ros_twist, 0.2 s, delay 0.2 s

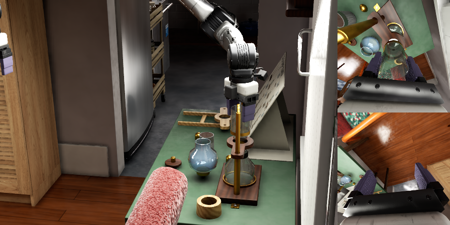R 537 12 379, 0 0 -100, 0 -100 0, 94. L 272 691 239, 0 1 -100, 51 86 1, 57. Base. Camera 1733 1199 845, -83 -42 -36, -44 90 -3

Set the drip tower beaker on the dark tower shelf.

right_twist: {linear: {x: 0.000, y: 0.000, z: 0.000}, angular: {x: 0.00, y: 0.00, z: 0.00}}
right_gripper: {position: 0.094}
left_twist: {linear: {x: -0.001, y: 0.000, z: -0.038}, angular: {x: 0.00, y: 0.00, z: 0.00}}
left_gripper: {position: 0.045}
cmd_vel: {linear: {x: 0.000, y: 0.000}, angular: {z: 0.00}}
